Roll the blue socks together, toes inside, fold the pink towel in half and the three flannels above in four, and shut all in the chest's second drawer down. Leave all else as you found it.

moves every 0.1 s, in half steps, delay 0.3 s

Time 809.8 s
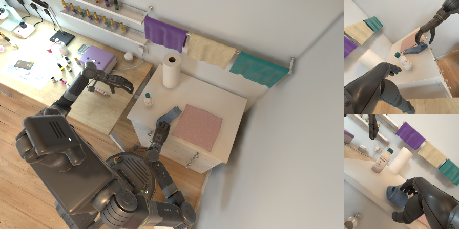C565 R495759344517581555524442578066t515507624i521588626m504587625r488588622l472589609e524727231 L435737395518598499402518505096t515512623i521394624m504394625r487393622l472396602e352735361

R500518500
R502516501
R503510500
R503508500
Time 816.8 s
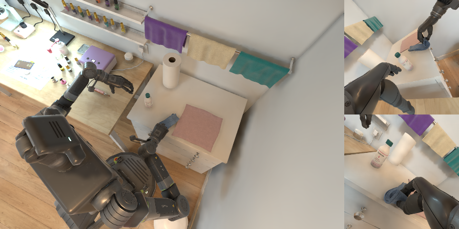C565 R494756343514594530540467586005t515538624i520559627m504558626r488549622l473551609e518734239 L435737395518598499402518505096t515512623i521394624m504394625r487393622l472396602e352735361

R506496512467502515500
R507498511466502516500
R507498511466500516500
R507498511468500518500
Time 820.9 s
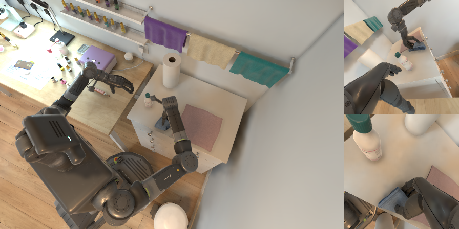C565 R500756357476584452538554575029t515525625i521568626m504569625r487569622l472571609e525706285 L435737396518598499402518505096t515512623i521394624m504394625r487393622l472396602e352734361

R501484498535500482500
R500484497528500484500
R498490496516500493500
hold
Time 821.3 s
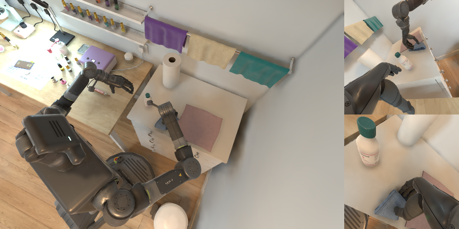C565 R502755359485595472543532585038t515520625i521573626m504574625r487574622l472576609e528707278 L435737396518598499402518505096t515512623i521394624m504394625r487393622l472396602e352734361

hold
hold
hold
hold
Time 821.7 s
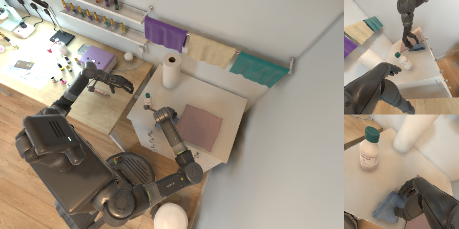C565 R502753359492599485545517588039t515520625i521574626m504574625r487575622l472576609e530708274 L435737395518598499402518505096t515512623i521394624m504394625r487393622l472396602e352734360

hold
R504496501496502502500t500501500i500499500m500499500r500499500l500499500
R509492505492506504500t500504500i500496500m500497500r500497500l500498500
R515490510492512504500i500498500m500499500r500496500l500496500
R518490512493516505500t501510498i500495499m500498499r500494500l500494500
R521492512489520507500t500504500i500495500m500495500l500496500
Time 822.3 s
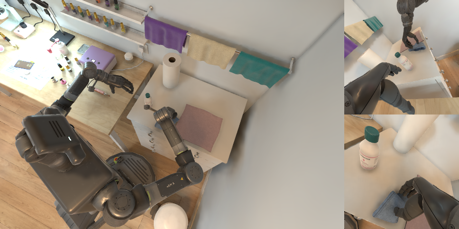C565 R502753359492598484545518588039t515520625i521574626m504574625r487575622l472576609e530708274 L435737396518598499402518505096t515512623i521394624m504394625r487393622l472396602e352734360

R523496513487524510500t500503500i500495500r500494500l500495500
R521500512484526510500t500501500i500496500m500496500l500495500
R522504510484526513500t500503500i500495500m500495500r500495500l500495500
R521508509483526515500t500503500i500496500m500495500l500496500
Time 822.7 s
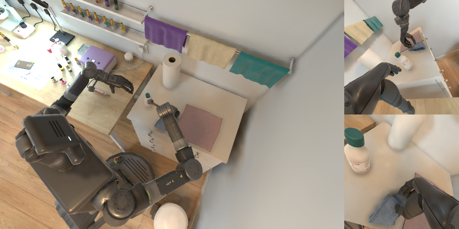C565 R505752362486597479552526581027t515528624i521568625m504570625r487568622l472571609e529706278 L435737396518598499402518505096t515512623i521394624m504394625r487393622l472396602e352734361

R518516507485524516500t500503500i500497500m500495500
R512522504488518511500t499500500m500499500
R506526499493510505500t500505499i500496499m500499500
R501526498499504502500t500501500i500499500m500499500
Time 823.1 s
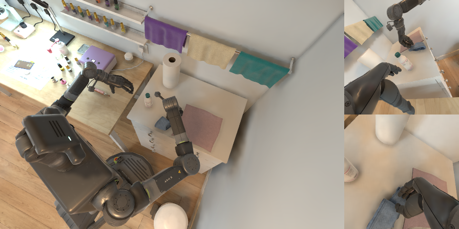C565 R509752364473592471563539567018t515530624i521563625m504564625r487563622l472565609e526705284 L435737396518598499402518505096t515512623i521394624m504394625r487393622l472396602e352734361

R500520497t500502500i500499500
R500516497t500506498i500497499m500497499r500494500l501494500
R500510497501500498500t500499500i500502500m500501500r500501500l501501500
R500504497504496495500t500497501
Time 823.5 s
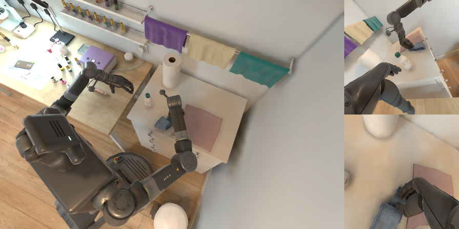C565 R510757365466589469566546559012t515533624i521559625m504562625r487562622l472564609e524706287 L435737396518598499402518505096t515512623i521394624m504394625r487393622l472396602e352734361

R498498496506494492500t500494502i500506501m500504501r500505500l500506500
R496498492508490491500m500505501r500503500
R495498491510488490500t500497500i500505501m500505501r500503500l500503500
R495500491512486489500t500496500i500507501m500507501r500504500l500504500
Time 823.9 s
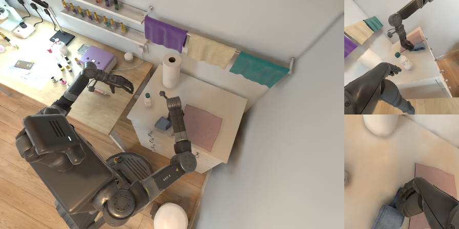C565 R510760365467589470566545560012t515533624i521560625m504561625r487561622l473563609e523708286 L435737396518598499402518505096t515512623i521394624m504394625r487393622l472396602e352734361

R493500489514486489500t500498500i500505500m500505500r500502500l500501500e516502477
R494500488512488489500t500494500i500510500m500509500r500505500l500505500
R494500488510490490500t500498500i500507500m500505500r500502500l500502500
R494500488509492492500t500493500i500511500m500510500r500507500l500507500
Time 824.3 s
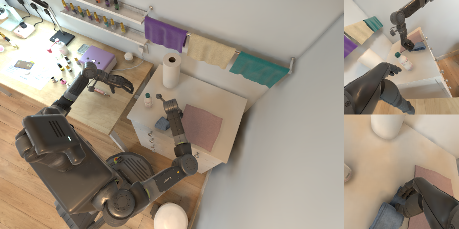C565 R509760364475593473564536568021t515529624i521564625m504565625r487566622l473568609e525709283 L435737396518598499402518505096t515512623i521394624m504394625r487393622l472396602e352734361

R494500488509492495500t500497500i500507500m500506500r500503500l500503500
R494500488508492496500t500492500i500511500m500511500r500507500l500507500
R496500489505494497500t500496500i500507500m500506500r500503500l500503500
R495500491505496497500t500493500i500510500m500509500r500506500l500506500
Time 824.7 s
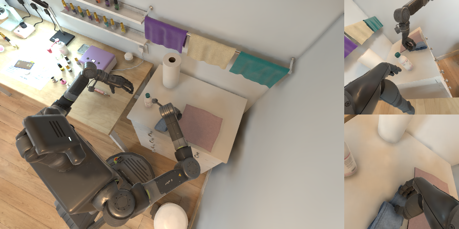C565 R508759362484596479561526575033t515524625i521572625m504573625r487570622l473572610e528709279 L435737395518598499402518505096t515512623i521394624m504394625r487393622l472396602e352735361

R498502490503496497500i500507500
R501502493503498497500t500495500i500506500m500505501r500505500l500504500
R499502494501498498500
Ri501501500m500501501
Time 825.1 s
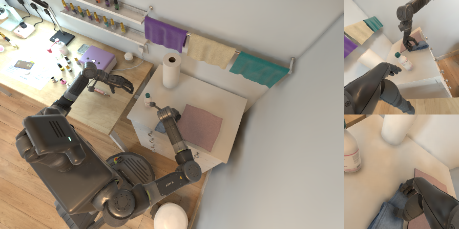C565 R507759361487598483558521578049t515518624i521582625m504582625r487577622l472579610e529710275 L435737395518598499402518505096t515512623i521394624m504394625r487393622l472396602e352735361

Ri501499500m500500501
Ri501498500m500499500
Ri500498500m500498500
Ri500497500m500498500
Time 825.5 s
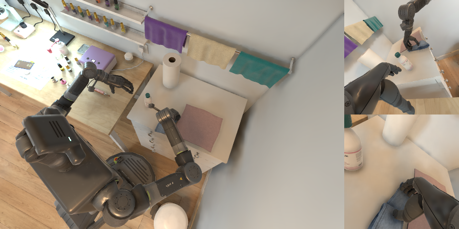C565 R507759360489598485557518580057t515513624i521585625m504585625r487581622l472583610e529710274 L435737396518598499402518505096t515512623i521394624m504394625r487393622l472396602e352735361

Ri500497501m500498501
R499496494500500500500t500498500i500499501m500500501r500501500l500502500
R498490493504500498500
R496480492508500496500r500501500
R493468492513500493500
R492460488517500488500m500499499
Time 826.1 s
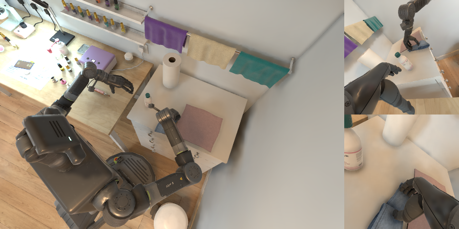C565 R507759360490598485557518580056t515512624i521583626m504583626r487582622l472584610e529710274 L435737396518598499402518505096t515512623i521394624m504394625r487393622l472396602e352735361

R485462480521500484500
R477468471525502482500t500499500i500501500m500501500r500502500l500501500
R471478463526504480500m500501500
R466486457529504480500t500498500m500502500r500502500l500502500e500518469
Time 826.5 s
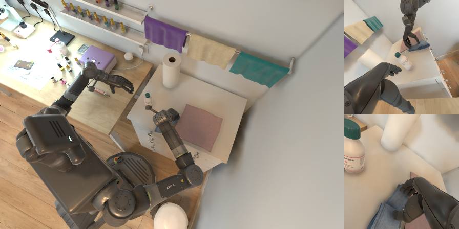C565 R506753359496600495558507581056t515511624i521583626m504582625r487582622l472585610e531710272 L435737396518598499402518505096t515512623i521394624m504394625r487393622l472396602e352735361

R464498453529502477500
R464506453532502477500t500498500i500502500m500502500r500502500l500501500
R466514457529502477500
R469522462528504479500t500497500i500503500m500503500r500503500l500502499
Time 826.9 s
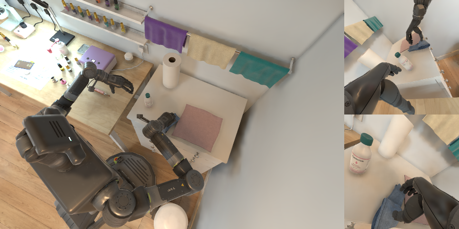C565 R500749352510599513559483579059t515510624i521584626m504584625r487584622l472587610e531712266 L435737396518598499402518505096t515512623i521394624m504394625r487393622l472396602e352735361

R475528467528502479500
R482534475528502479500t500497500i500503500m500503500r500502500l500503499e480532476
R488538483526502480500
R493540492524504480500m500501500
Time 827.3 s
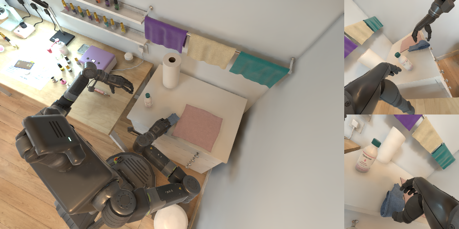C565 R494752345525591532556459572064t515508624i521586626m504586625r487587622l472588609e529719259 L435737395518598499402518505096t515512623i521394624m504394625r487393622l472396602e352734361

R497542497522502482500
R500538500520500485500
R503534500514500489500
R503528500510500490500
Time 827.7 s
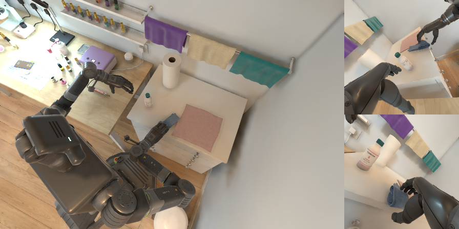C565 R493759343538580546550440562068t515506625i521588626m504589625r487588622l472591608e524726255 L435737395518598499402518505096t515512623i521394624m504394625r487393622l472396602e352734361

R503522500508500493500e492506504
R501518498
R501512498
R501510498i499499499m500499500
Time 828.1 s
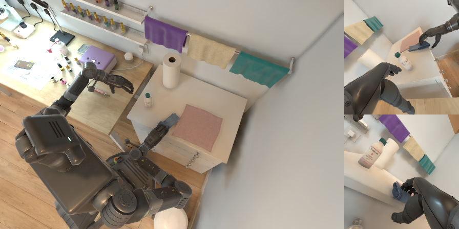C565 R493765343544572554545431556068t515505625i521589626m504589625r487588622l472591608e521730254 L435737395518598499402518505096t515512623i521394624m504394625r487393622l472396602e352734361

hold
Ri499497500m500498500
Rm500497500
hold
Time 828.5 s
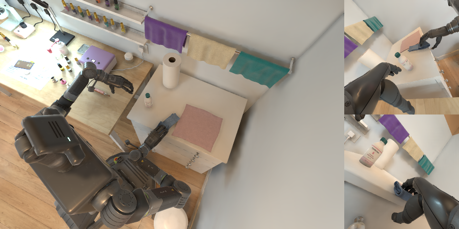C565 R493767343544571555544429555070t515505625i521590625m504590625r487589622l472591608e520730254 L435737395518598499402518505096t515512623i521394624m504394625r487393622l472396602e352734361

Ri500496500
hold
R502506501503502497500t501504500m500498500r500495500l501495501
R502508501508502493500t500502500r500498500l501498501
R500508500510502490500t500502500r500495500l500496500
R500508497513502490500t500508500i500493501m500496500l500496500
R497506495512500489500t500503500i500494501m500495501r500498500l500499500
R495504491512500492500t500504500i500494500m500495500r500497500l500498500
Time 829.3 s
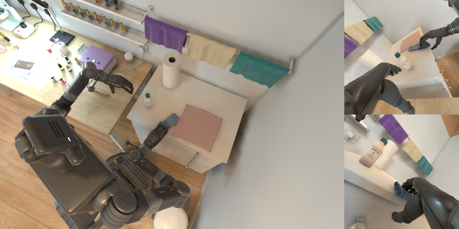C565 R493767344547568557543426552067t515508624i521589625m504590625r487586622l473588609e519731255 L435737395518598499402518505096t515512623i521394624m504394625r487393622l472396602e352734361

R495502491510500490500i501500500m501495500r500497500
R495502491510500490500t500503500i500501500m501493500r500495500l500496500
R495500493509500492500t500503500m500495500r500495500l500497500
R495498491508500493500t500504500m500493500r500495500l500496500
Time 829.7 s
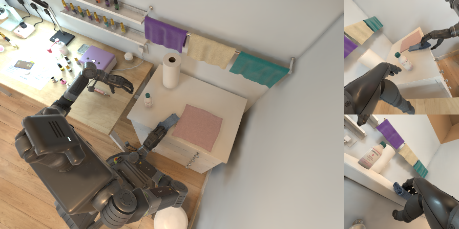C565 R492768343551559562537419545060t515512625i521587625m503588626r487584622l473585609e516733255 L435737395518598499402518505096t515512623i521394624m504394625r487393622l472396602e352734361

R495496491507500495500r500496500l500496500e498502506
R496496492t500503500m500495500r500495500l500496500
R497496495503500500500t500503500m500494500l500497500
R498496496t500504500m500494500r500495499l500496500
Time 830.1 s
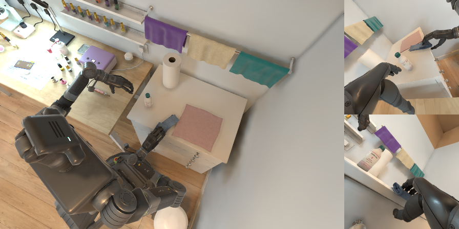C565 R491767342555551566533414540055t515516625i521588625m504583626r487578622l473580609e515735254 L435737395518598499402518505096t515512623i521394624m504394625r487393622l472396602e352734361

R500494497t500504500m500494499
Rt500504500m500493499r500495500l500496500
R503494500t500504500l500497500
R503494500t500504500m500492500r500495500l500495500
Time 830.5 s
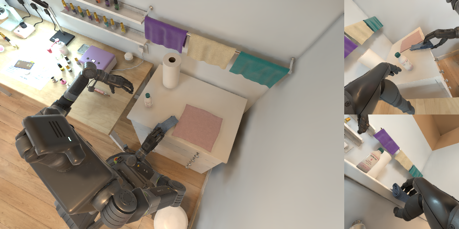C565 R490766341555549567531413538049t515519625i521588625m504578626r487573622l472575609e515735255 L435737395518598499402518505096t515512623i521394624m504394625r487393622l472396602e352734361

R504492501t500504500m500494500l500496500
R504492501t500504500m500492500r500495500l500495500
R504492501t500504500m500493499r500495500l500495500
R502492501t500504500m500493499r500495500l500494500
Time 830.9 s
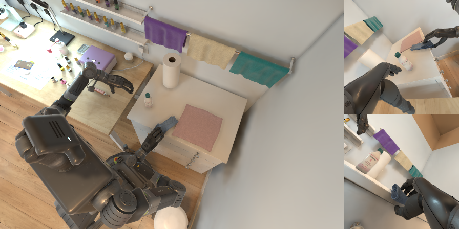C565 R490765341555549567531413538041t515524625i521588625m504573626r487568622l472570609e515735255 L435737395518598499402518505096t515512623i521394624m504394625r487393622l472396602e352734361

R502492501t500504500m500493499r500495500l500494500
R503494500t500504500m500493499r500495500l500494500
R503496500t499505500m500493499r500495500l500494500
Rt499505500m500493499r500494500l500494500
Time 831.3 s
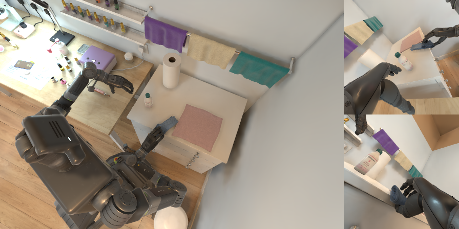C565 R491764341555549567531413538033t515529625i521588625m504567626r487562622l472564609e516734255 L435737395518598499402518505096t515512623i521394624m504394625r487393622l472396602e352734361

Rt500505500m500493499r500494500l501494500
Rt500505500m500493499r500494500l501494500
Rt500506500m500498499r501493499l500495500
Rt500507499
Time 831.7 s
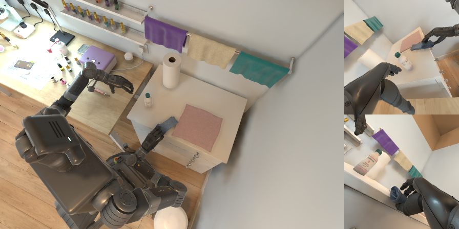C565 R491763341555549567531413538025t515534625i521588625m504562626r487555622l472556610e516734255 L435737395518598499402518505096t515512623i521394624m504394625r487393622l472396602e352734361

Rt500509499
Rt500509499
hold
Rt501508498i500498500m501495498r500507500l499506500
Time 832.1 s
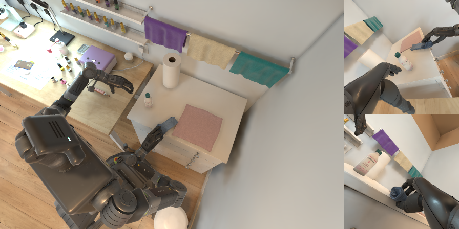C565 R491763341555549567531413538022t515538626i521588625m503562627r487550622l472549610e516734255 L435737395518598499402518505096t515512623i521394624m504394625r487393622l472396602e352734361

R504500501t502520493i500490500m501490497r500516499l501519500
Rt503530487i500484499m501487495
Rt504534484i500484498m501485494r500508500l501510499
Rt504532485i500489499m501483494r500501500l500501499
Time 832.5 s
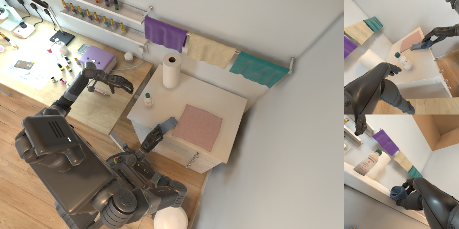C565 R490763341555549567531413538019t515541626i521588625m504562627r487551622l472550610e516734255 L435737395518598499402518505096t515512623i521394624m504394625r487393622l472396602e352735361

Rt504531485i500493499m501481494r500498500l500498500
Ri500493499l500498500
Rm501480492r500498500l500498500
Rr500498500
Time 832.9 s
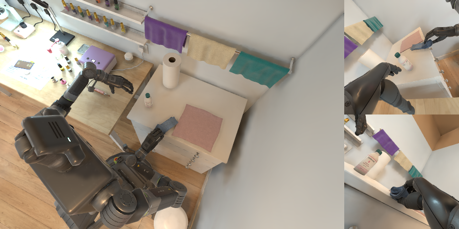C565 R490763340555550567531413538006t515547624i521573625m504564628r487565622l472566609e516734254 L435737395518598499402518505096t515512623i521394624m504394625r487393622l472396602e352735361

Ri499493498
hold
R505498504
R503496503
R503494500
R503494500
Ri500493499
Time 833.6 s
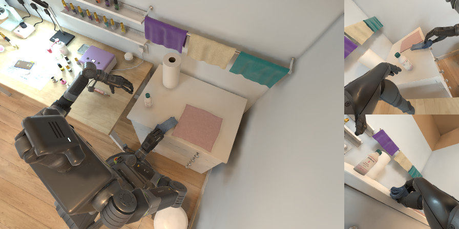C565 R490763340555549567531413538005t515547624i520571624m504563629r487561622l472564609e516734255 L435737395518598499402518505096t515512623i521394624m504394625r487393622l472396602e352734361

R500496500
hold
hold
hold
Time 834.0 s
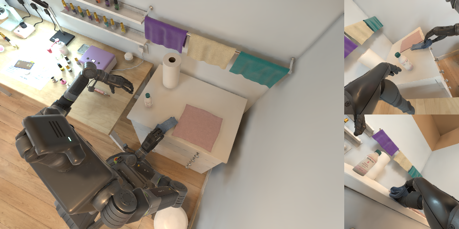C565 R491762341555549567531413538005t515548624i521573625m504563629r487561622l472564609e516734254 L435737395518598499402518505096t515512623i521394624m504394625r487393622l472396602e352734361

R503496500497500503500
R503492500492502507500t503526488i500494499m501481493
R504488501487502510500t501518493i500499500m500483494
R505484504483502515500t501514494i500501500m500484494
R508480506479502519500t500513495e517484504
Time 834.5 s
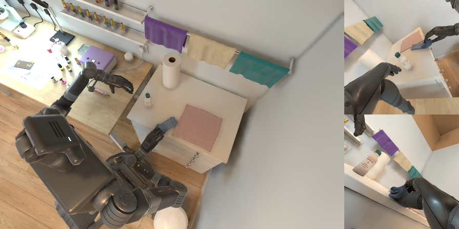C565 R490762341555550567532413538004t516549624i521573625m504563629r487561622l472564609e516734254 L435737395518598499402518505096t515512623i521394624m504394625r487393622l472396602e352735361

R508478506474502523500l500499500e519482505
R508478506473502524500e518480507
R508480506473502524500e515482507
R509482508473502524500m502487495e515482510
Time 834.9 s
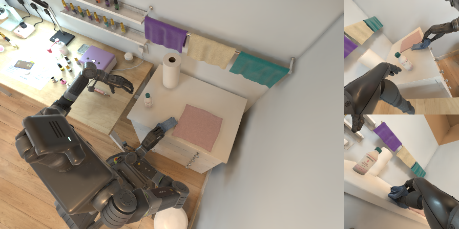C565 R491760341551562560540421547005t517549624i521576625m502561629r487561622l472564609e518732254 L435737395518598499402518505096t515512623i521394624m504394625r487393622l472396602e352735361

R509484508473502524500e514484511
R509486508473500524500e514482514
R509486508473500524500
R509486508473500524500
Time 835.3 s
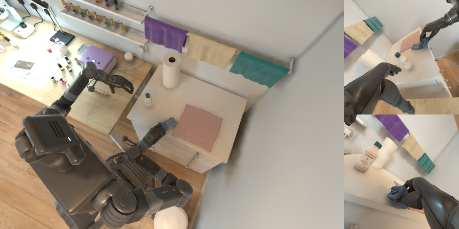C565 R492757342540579546552439560005t517548624i521576625m502561629r487561622l472563609e522728256 L435737395518598499402518505096t515512623i521394624m504394625r487393622l472396602e352734361

R509486508473502524500
R511488509473502524500
R510490510473502524500
R510490510473500524500e510478523
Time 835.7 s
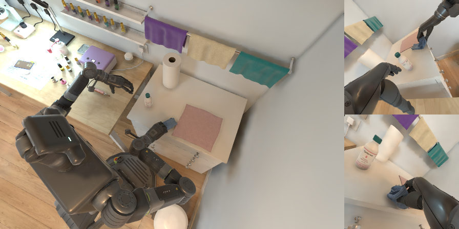C565 R493755343526592530560460569005t518548624i521576625m503561629r487561622l472563609e524725258 L435737395518598499402518505096t515512623i521394624m504394625r487393622l472396602e352735361

R511492509473500524500e508478525
R514494509473502524500e507480523
R512494510471502526500e503486525
R511492512473500527500e501484527
